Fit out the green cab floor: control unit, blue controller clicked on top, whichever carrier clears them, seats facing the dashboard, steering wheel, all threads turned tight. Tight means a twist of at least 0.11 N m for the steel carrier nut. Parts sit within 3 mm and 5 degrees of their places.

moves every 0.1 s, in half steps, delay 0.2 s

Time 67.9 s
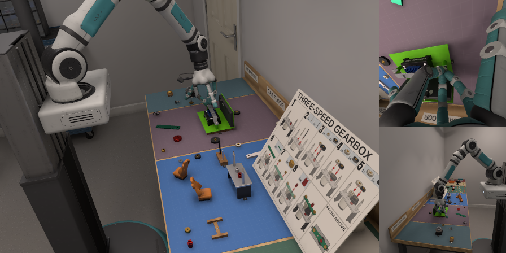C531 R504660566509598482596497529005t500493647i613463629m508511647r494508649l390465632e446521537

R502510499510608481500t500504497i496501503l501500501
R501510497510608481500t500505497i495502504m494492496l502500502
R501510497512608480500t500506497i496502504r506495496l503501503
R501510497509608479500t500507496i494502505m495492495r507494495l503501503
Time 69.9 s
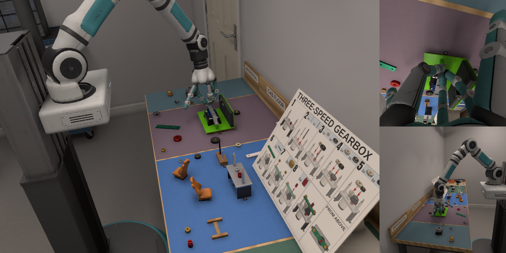C531 R505660566508598483595487473011t500486647i612463630m508511646r492511646l388464629e446520537

R497498499492394518500
R499498498492394518500
R499498498490394519500
R499502498491410516500t500503500i501500499m499498500r501498500
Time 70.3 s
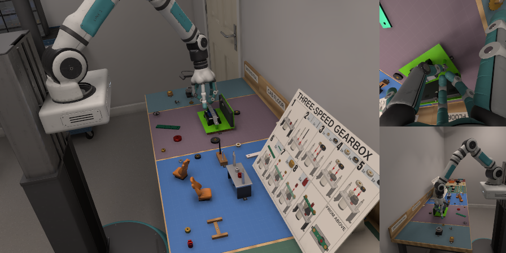C531 R505660566508598483592499540011t500486647i612463630m508511646r492511646l388464629e446520537

R499512498497452508500t500505500m497496500r503496500
R499516498501502497500t500505500
R497508497505556490500t500505500m500500499r503496500
R497508497509592484500t500505500m500500499r504495501
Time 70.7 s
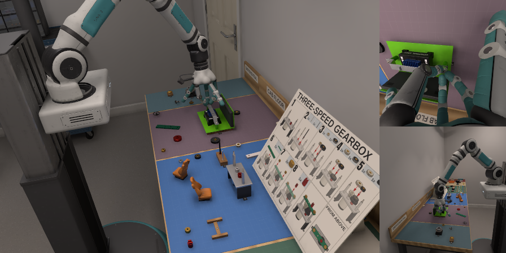C531 R505661566509598483574505567005t500492646i611464631m508510648r493509647l388464629e446521537

R499510496510606481500t500502499m496495497r503497498
R499510498510608481500t500504496i499500500m494492496r504495495l503501503
R502512499510608481500t500505496i498501502r504495494l506502505
R502510499510608481500t500506496i497501502m494493496
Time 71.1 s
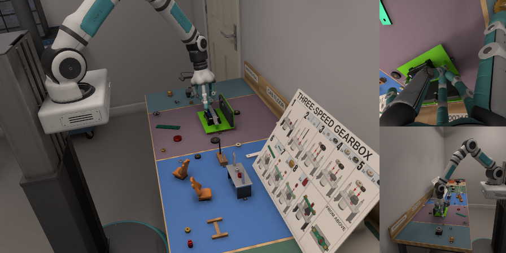C531 R504661566508598482599493507002t500493646i611464631m507509647r494506647l388464630e446521537

R501510497512608480500i498501502m495493496r505496496l506502505
R503510497512608480500t500507496i498501502m495493496r506495496l506502505
R503510497510608481500t500508496i495502504m495492495r507494495l506502505
R503510497509608479500t500508495i497501502m494491494l506502504
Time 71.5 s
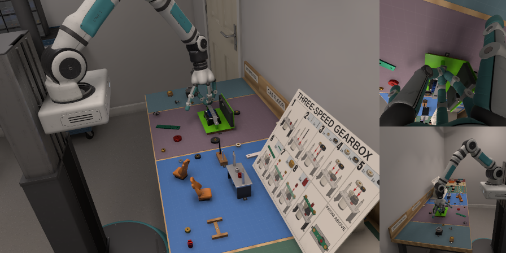C531 R504661566508598483566482427001t500493645i607465635m505508646r493506646l396466636e446521537

R503510497509608479500t500509495i498501502r508493494l503501502
R502510495510608481500t500510493i497501502m493490493r508492493l503501502
R502510495509598484500t500511493i495501503r509491493l504501502
R502510495505560490500t500512492i496501503m492490492r509491493
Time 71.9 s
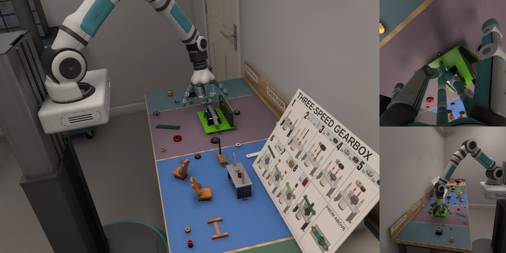C531 R504661566508598483502483402001t500493645i604467637m506507646r493506646l400468639e446521537

R502510495502522495500t500513492i495501503m491489492r509490493l504501502
Rt500514491i495502503m491489491r510490492l505502503
Ri497501502l506502503
R503508497499502498500l505501502
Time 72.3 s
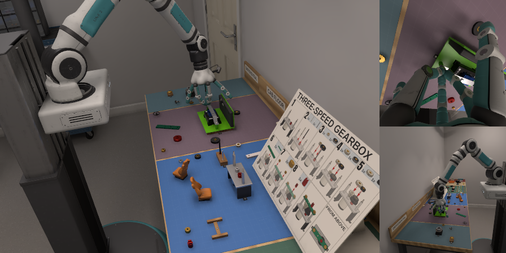C531 R504661566508598483476485404001t500493645i596469642m506507646r493506646l406470643e446521537

R503500497t500508494i505498497m494493494r507494495l496499498
R503492497500492500500t500500499i510497493m499500498r502500499l487496492
R502490495497452508500t500494501i513496490m502504500r499505501l482494489
R500492496492414514500t500493502i511496491l485495489
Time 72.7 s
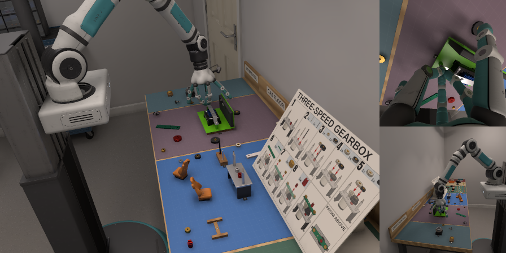C531 R504660566508598483478485404001t500493645i600467639m506507646r492506646l404469642e446521537

R499496496491398516500l489496491
R497498499492396518500i505498496
R497498499492394518500t500499500
R499498498492394518500t500501500
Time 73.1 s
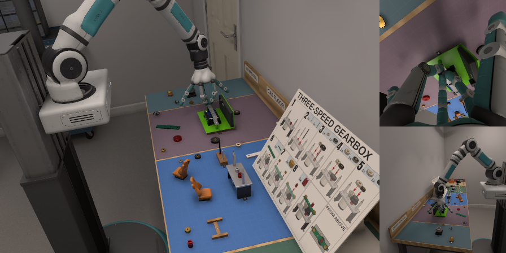C531 R505660566508598483547481414011t500486647i611464631m508511646r492511647l389464630e446521537

R499498498490394519500t500501500
R499500498490394519500
R499500498492394518500
R499498496492396518500
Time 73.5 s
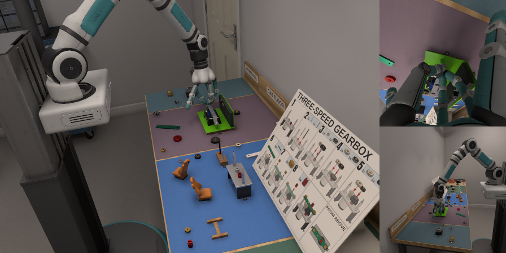C531 R505660566508598483596488475011t500487647i612463630m508511646r492511647l388463629e446521537

R497496497491396516500
R497498499489394517500
R499500498490398519500t500502500m499499500r501499500
R499508498494434513500t500506500m497497500r503496500
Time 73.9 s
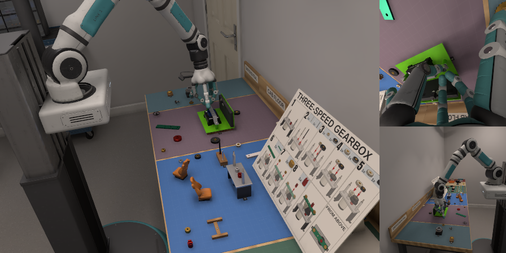C531 R504660566509598482581503559011t500487647i612463630m508511646r492511647l388463629e446520537

R499514498499480503500m497496500
R497512499503536492500t500506500m500501500r504496500
R497510497508582486500t500504500m501501500r505494502
R499510496511602483500t500502499m498498499r505495501
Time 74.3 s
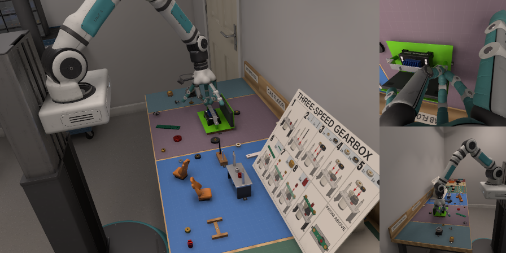C531 R504661566509598483580503559004t500493647i612463630m507510647r493508648l388463629e446521537

R499512498510608481500t500505496i499500500m496494497r504495494l502501502
R500512500510608481500i498501502r506494491l505502504
R500512500510608481500t500506496i497501502m496494497r506494491l506502505
R502512499510608481500t500507496i498501502m496494497l506502505
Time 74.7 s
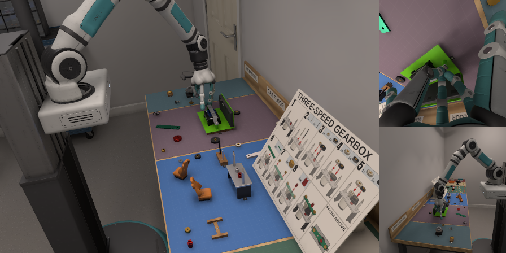C531 R504661566508598482599491495001t500493646i609464632m505509646r493505649l389464631e446521537

R504510499511608479500t500507496i498501502m496493496r506496495l505502504
R503510497511608479500t500508495m496492495r507495495l505502504
R505510496510608481500t500509495i499500501m495491494r508494494l506502504
R505510496510608481500t500509495i498501501m495490494r508493494l506502504
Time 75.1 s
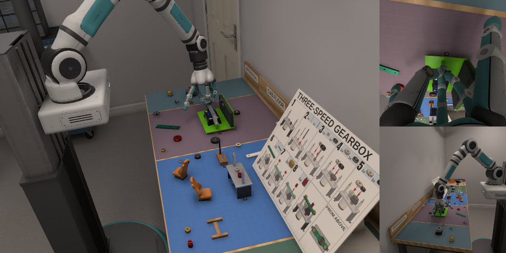C531 R504661566508598483565481426001t500494645i606466635m505510647r493506647l396466636e446521537

R505510496509608479500t500510494i498501502r508492493l506502504
R504510494509606479500i498501501m494489493r509492493l505501503
R504504494508576486500t500508495i501500500m495491494r507494494l501500501
R504494494502534495500t500501498i505498496m498497497r504499497l492497495
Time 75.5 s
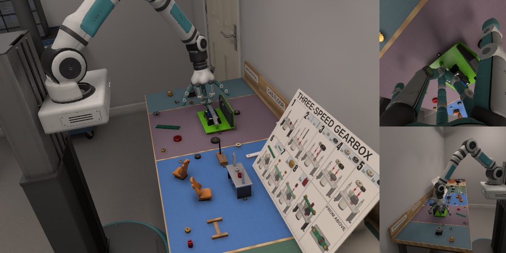C531 R504661566508598483491484402001t500494645i604466637m506509647r493506646l402468640e446521537

R504492494497478503500t500494501i509497493m501501500r500504500l487496491
R502492495494428511500t500493501i507497493m502504501r499505501l488496491
R499494496493402516500t500493501m502504501l492498493
R497496499491396516500t500496501i504499496l495499495
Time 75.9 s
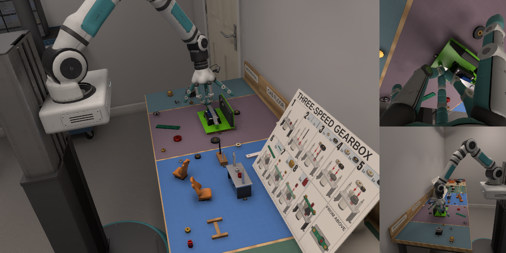C531 R505660566508598483501483402006t500490646i610464632m507509646r492508646l392465634e446521537

R497498499491394516500t500499500i504499496r500501500
R499500498490394519500i504499496l496499496
R499500496490396519500i504499496l496498496
R499498496492396518500
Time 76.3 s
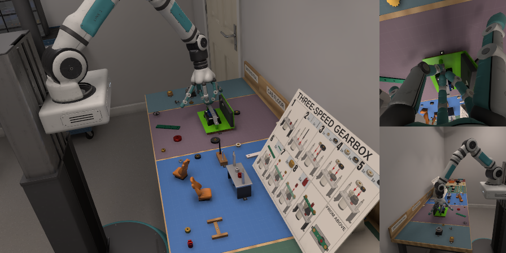C531 R505660566508598482579483441011t500486647i609464632m508511646r492511647l390465632e446521537

R499496498492394518500
R497498499490394519500
R497500499490394519500
R499498498492394518500
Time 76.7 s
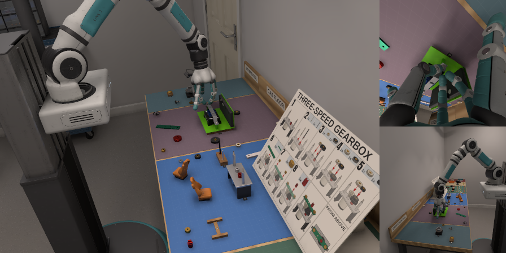C531 R504660566508598483599495516011t500486646i610465632m508511646r492511647l389464631e446521537

R499498498492394518500
R499504496492418514500t500503500i503499497m498497500r502497500l498500498
R497514497496460506500t500505500m497496500r503496500
R497514499501514497500
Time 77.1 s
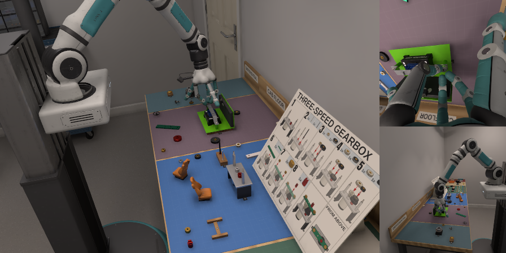C531 R505661566509598483568507573009t500487647i610465632m507510647r492510647l389464631e446521537

R499508496505566490500t500499500m500501500r504495500l498499498
R499508496509596484500t500505497i502499498m496495497r504496497l499499498
R499508496510606481500i500500499m496495496l500499500
R497508497510608481500i499500500r503496496l501500501
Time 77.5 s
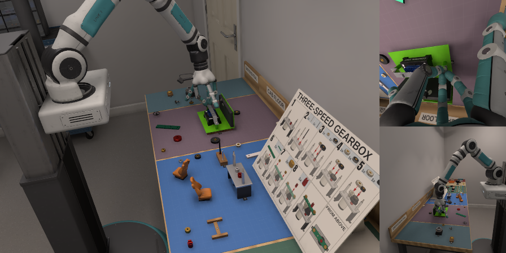C531 R505661566509598483591500542006t500489646i610465632m507510647r494508648l390464631e447522537

R499508498510610481500i499500501m497495497l501500501
R499508498510610481500t500504498m497495497r502497498l501501501
R501508497510608481500t500504498i501500499m497494497r503497497l502501502
R501508497509608479500t500505497i499500500m496494496r504496496l502501502
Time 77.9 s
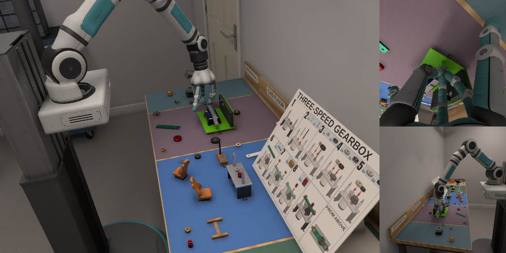C531 R504661566508598482592486464002t500492645i607465635m506509646r494506646l391464633e447522537

R501508497509608479500i498501501m496493496r505495496l502501502
R501508497511608479500t500506496i496501503m495493495l503501502
R502508495512608480500t500507496i494502504m495493495r506494495l503501502
R502508495510608481500i494502504m494493495r507493495l502501502
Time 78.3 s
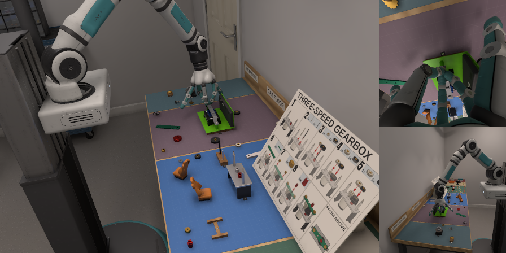C531 R504661566508598483537481409002t500493644i605466635m506507646r494507646l394466635e446522537

R503508497507592484500t500509495i494502504m493493494r507493494l505502503
R501508497505552490500i494502504m493492494r508492494l506502504
Rt500510493i494502504m492492493l505501503
Rt500511493i494502503m492491493r508491493l506502503
